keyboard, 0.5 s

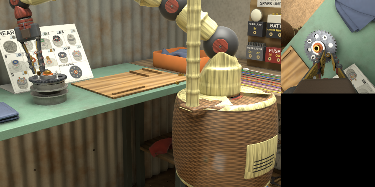R -428 335 1578, 21 97 -11, -98 20 -5, 21. Base. Camera 1306, 0 27 96, 100 1 0

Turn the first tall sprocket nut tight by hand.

> e1 x9
